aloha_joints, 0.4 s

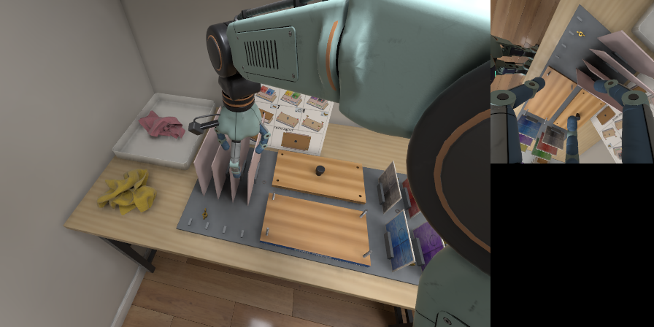R joints -41 18 89 -5 68 38, 385 320 321, 0 -1 -100, 100 8 0, 82, tips 0 -55 147, 40 23 147, -40 23 147. Torso joints 293. Base. Camera 44 227 738, 60 14 -79, 23 -97 0
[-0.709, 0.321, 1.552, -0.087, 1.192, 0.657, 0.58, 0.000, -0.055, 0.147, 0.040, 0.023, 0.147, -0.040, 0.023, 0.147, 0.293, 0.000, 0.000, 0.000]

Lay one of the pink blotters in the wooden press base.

[-0.626, 0.452, 1.415, -0.078, 1.182, 1.312, 0.34, 0.000, -0.038, 0.147, 0.024, 0.014, 0.147, -0.024, 0.014, 0.147, 0.293, 0.000, 0.000, 0.000]
